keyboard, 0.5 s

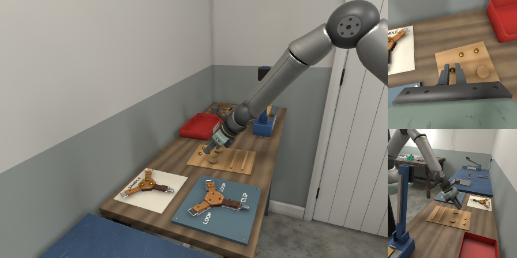R 34 457 808, -56 76 32, 50 0 86, 14. Base. Camera 516, -2 41 91, 100 5 0

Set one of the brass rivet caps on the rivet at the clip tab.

> d8 r11 s106 e2 x13
